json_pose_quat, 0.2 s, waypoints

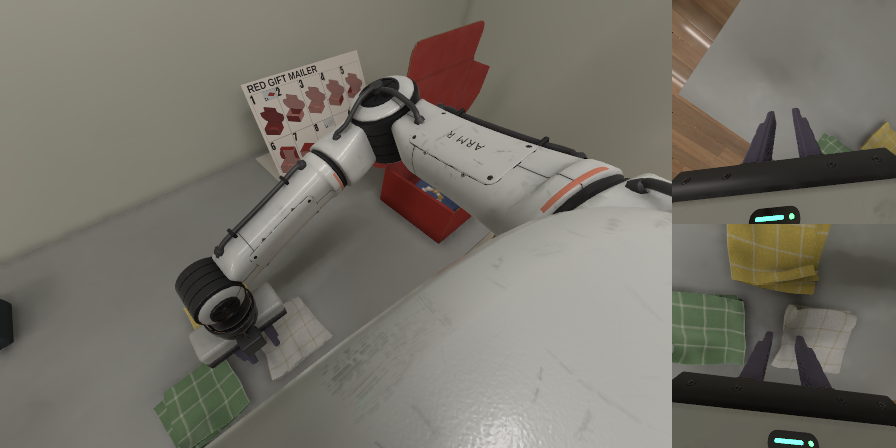R 338 -20 28, 1 -3 -100, 6 -100 3, 38. L 347 341 143, 9 0 -100, 80 -60 7, 28. Base. Head -36 50. Camera 132 -45 580, 52 -38 -77, -59 -81 0
{"right": {"position": [0.338, -0.020, 0.028], "rotation": [0.017, 0.999, 0.029, 0.003], "gripper": 0.038}, "left": {"position": [0.347, 0.341, 0.143], "rotation": [0.018, 0.894, 0.445, 0.041], "gripper": 0.028}, "base": [0.000, 0.000, 0.000], "head": [-0.628, 0.874]}

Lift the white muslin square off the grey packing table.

{"right": {"position": [0.337, -0.020, 0.021]}}
